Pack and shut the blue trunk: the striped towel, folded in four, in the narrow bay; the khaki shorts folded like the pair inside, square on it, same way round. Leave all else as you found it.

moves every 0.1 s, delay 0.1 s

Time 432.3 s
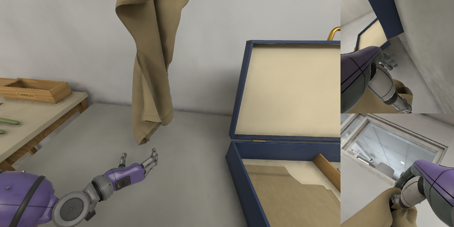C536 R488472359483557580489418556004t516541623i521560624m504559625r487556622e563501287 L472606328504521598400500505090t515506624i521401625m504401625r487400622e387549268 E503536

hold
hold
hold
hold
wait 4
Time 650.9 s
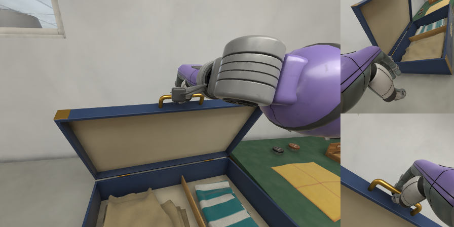C520 R507525346484576563482435573000t515542623i520552624m504551623r487553622e593526294 L400582275514597519443524422032t514477624i521430625m504430625r487429621e384542175 E486520

R497495508t503519491 B489500500
R497495510m501500500 B488500500
R497496510 B488500500
R497496510i499493497e497498502 B487500501
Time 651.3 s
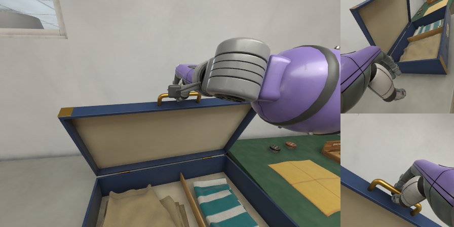C520 R506525350484576563482435573000t515541623i521552624m504551623r487552622e591526296 L400582275514597519443524422032t514477624i521430625m504430625r487429621e383542176 E486520

R497496511e496497502 B486500501
R496496512m500499499e495498503 B486500500
R495496512 B485500500
R496496513 B485500500
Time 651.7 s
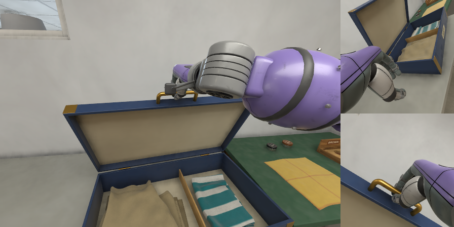C520 R504525356484576563482435573000t515542623i520552624m505551623r487552622e589526297 L400582275514597519443524422032t514477624i521430625m504430625r487429621e383542176 E486520

R496496514 B484500500
R495496514 B484500500
R496496514 B483500500
R495496514 B483500500
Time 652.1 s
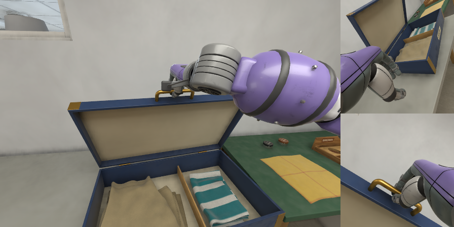C520 R502525364484576563482435573000t515542623i520552624m505551623r487552622e586527299 L400582275514597519443524422032t514477624i521430625m504430625r487429621e383542175 E486520

R495496514 B483500500
R495496514e492499504 B483500500
R495496515t503520491e493497503 L500500499 B483500501
R495496514e493497503 B483500501
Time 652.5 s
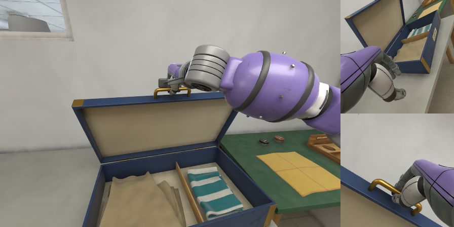C520 R501525370484576563482435573000t514542623i520552624m505551623r487552622e583527301 L400582275514597519443524422032t514477624i521430625m504430625r487429621e383542176 E486520

R495496515r500499500e491498504 B482500500
R495496514e491499504 B483500500
R495496513e491500504 B484500500
R495496513r500497499e490499504 B484500500
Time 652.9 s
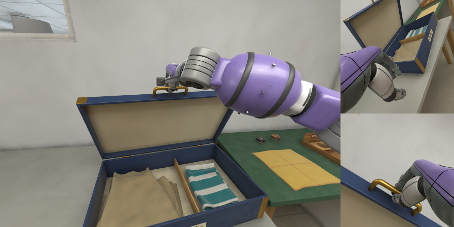C520 R499525378484576563482435574000t514542623i520552624m505551623r487553623e579527303 L400582275514597519443524422032t514477624i521430625m504430625r487429621e383542176 E486520

R495496514e490499504 B484500500
R495496513e491498503 B484500500
R495496513e491499503 B485500500
R495496512r501499500e491500503 B485500500
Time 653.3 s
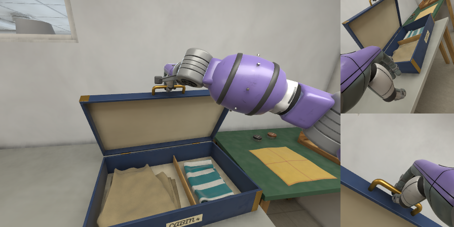C520 R497525385484576563482435573000t514542623i520552624m505551623r487552623e575527304 L400582275514597519443524422032t514477624i521430625m504430625r487429621e383542176 E486520

R496496512e490497503 B485500501
R496496511e490498503 B486500501
R495496510r500498499e490500503 B487500500
R495496509t504519491e491497502 B488500500
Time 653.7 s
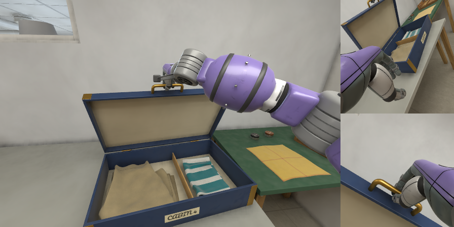C520 R496525391484576563482435574000t514542623i520552624m505551623r487553623e571527306 L400582275514597519443524422032t514477624i521430625m504430625r487429621e383542176 E486520

R495496509 B489500500
R496496507 B490500500
R496496507 B490500500
R496496506 B491500500
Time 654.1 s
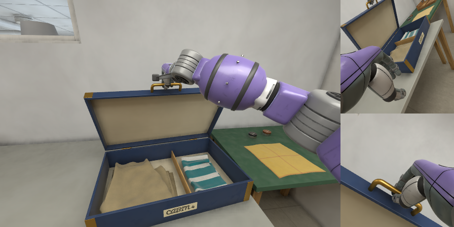C520 R495525396484576563482435573000t514542623i520552624m505551623r487552623e568527307 L400582275514597519443524422032t514477624i521430625m504430625r487429621e383542176 E486520

R496496505 B492500500
R497496504 B493500500
R497496503 B494500500
R497496502 B495500500
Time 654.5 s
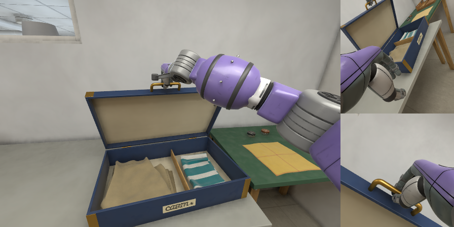C520 R494525399484576563482435573000t514542623i520552624m505551623r487552623e564527307 L400582275514597519443524422032t514477624i521430625m504430625r487429621e383542175 E486520

R497496501 B495500500
R498496500
R498496498 B498500500
R498496498
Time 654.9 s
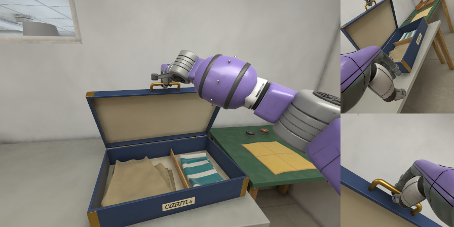C520 R494525401484576563482435573000t514542623i520552624m505551623r487552623e563527307 L400582275514597519443524422032t514477624i521430625m504430625r487429621e383542175 E486520

hold
hold
R500496497
R501496493
R501497489
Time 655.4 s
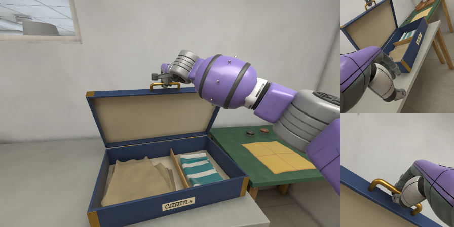C520 R494525400484576563482435573000t514542623i520552624m505551623r487552623e563527307 L400582275514597519443524422032t514477624i521430625m504430625r487429621e384542175 E486520

R501498487
R502498485501501500500
R502500483
R503501481
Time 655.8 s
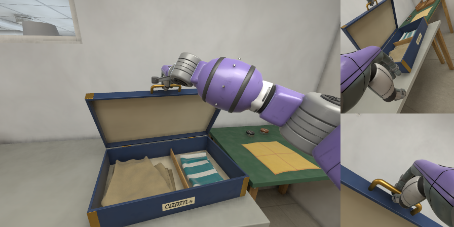C520 R495527396485575564482434573000t514542623i520552624m505551623r487552623e567528306 L400582275514597519443524422032t514477624i521430625m504430625r487429621e384542175 E486520

R504503479501499500500
R504504477
R504506476501500500500
R504506476e515504495
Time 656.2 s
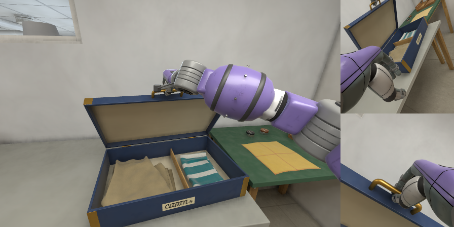C520 R497532388484574565482433572000t515542623i520552624m505551623r487553623e574532305 L400582275514597519443524422032t514477624i521430625m504430625r487429621e383542175 E486520

R504507476501500500500e516503494
R504508476e513504495
R504509476e513506495
R504509476501500501500e512506495
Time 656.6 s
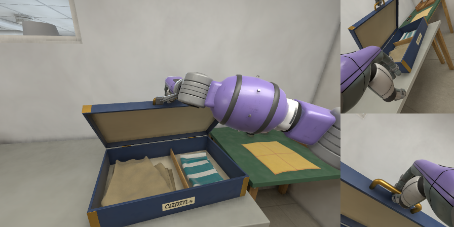C520 R499536380484573566483432571000t515542623i520552624m505552623r487553623e579534303 L400582275514597519443524422032t514477624i521430625m504430625r487429621e383542175 E486520

R504510477e511505495
R504510477e510504495
R504511478e510505495
R503511478501500500500e508507496
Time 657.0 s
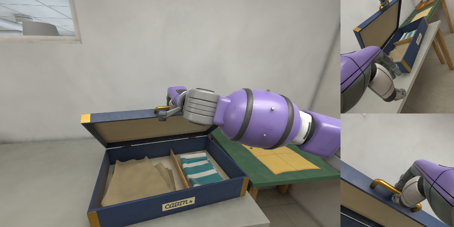C520 R501544372483572567483431570000t515542623i520553624m505552623r487553623e585538300 L400582275514597519443524422032t514477624i521430625m504430625r487429621e383542175 E486520

R503512478e510506495
R503513479501499500500r501496498e509507495
R503513479e508508495
R503515479501500500500e506508496
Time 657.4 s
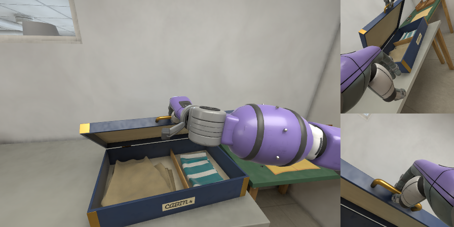C520 R502550366483571568483430569000t515542623i520553624m505552623r487553623e588541299 L400582275514597519443524422032t514477624i521430625m504430625r487429621e383542175 E486520

R503514480e506507496
R503515480e506508496
R503515481501500500500e505508496
R503516481e505508496
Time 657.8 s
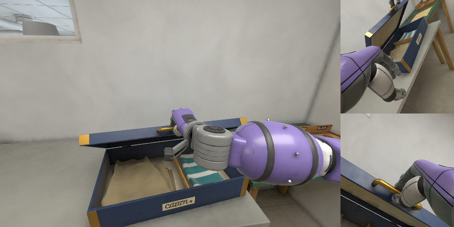C520 R504558358483570569484428568000t515542623i520553624m505552623r487553623e592546296 L400582275514597519443524422032t514477624i521430625m504430625r487429621e384542175 E486520

R503517481e504509496
R502517482501500500500e504510496
R502518483e504511496
R502519483e502509497
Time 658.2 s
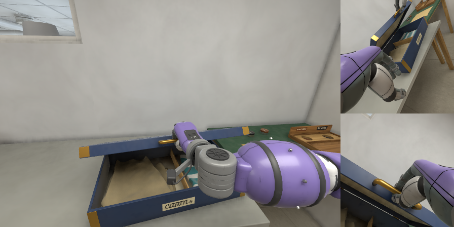C520 R505566354483569570484427567000t515542623i520553624m505552624r487554623e593550295 L400582275514597519443524422032t514477624i521430625m504430625r487429621e383542175 E486520

R502519483501500500500e502510497
R502519484e503512496
R502520485e502511496
R502521485500500500500e500510497
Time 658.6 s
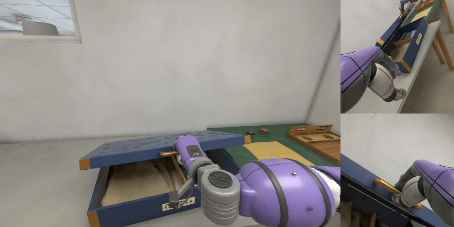C520 R506575349482568571484426566000t515542623i520553624m505552624r487554623e595554293 L400582275514597519443524422032t514477624i521430625m504430625r487429621e384542175 E486520

R502522485501500500500e501511497
R502522486e499511497
R502522487
R501522487500500500500
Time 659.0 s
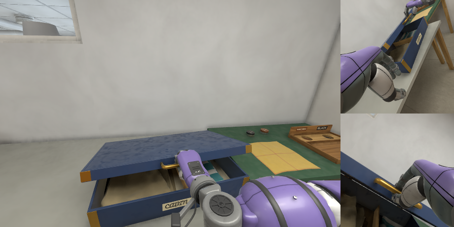C520 R507585346482567573484425565000t515543623i520553624m505552624r487554623e595559292 L400582275514597519443524422032t514477624i521430625m504430625r487429621e384542175 E486520

R501522488
R501524488500500500500
R501522489501500500500
R501520491
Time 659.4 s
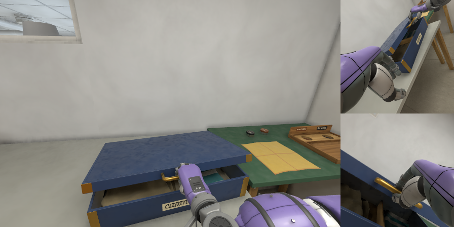C520 R508595343482566573485425564000t515543622i520553624m505552624r487554623e595565290 L400582275514597519443524422032t514477624i521430625m504430625r487429621e383542175 E486520

R501519491e497508499
R501517492e497505500
R500515493500500500500
R500513493
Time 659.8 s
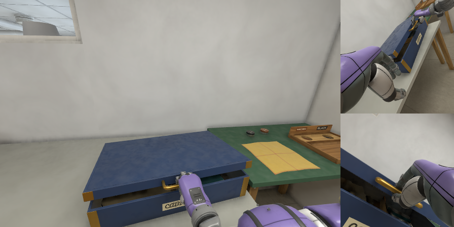C520 R508602342482564574485424563000t515543622i520553624m505552623r487554623e593569290 L400582275514597519443524422032t514477624i521430625m504430625r487429621e384542175 E486520

R500511493
R500509494
R500506494
hold
